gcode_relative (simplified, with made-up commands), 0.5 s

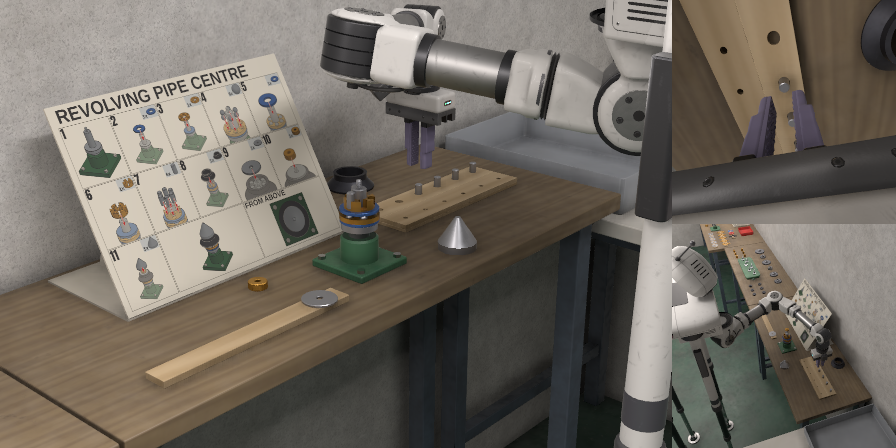R 731 -181 934, 0 0 -100, 100 1 0, 18. Base. Camera -402 1193 1524, 65 -67 -37, -72 -69 -2

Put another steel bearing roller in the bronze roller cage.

G91 G1 X0.3 Y-1.2 Z-7.7 A0.2 B0.2 C-0.7 S17.8
